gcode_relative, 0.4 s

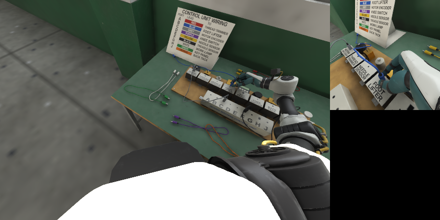R 459 -544 93, 19 72 -67, 96 -27 -2, 2, tips 14 36 125, 15 60 126, 7 45 64, -10 43 57, -22 42 52. Base. Head -12 57. Camera 94 -21 614, 46 -11 -88, -21 -98 1

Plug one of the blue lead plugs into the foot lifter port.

G91 G1 X0.2 Y-0.4 Z-4.3 A0.0 B0.0 C0.0 S0.0
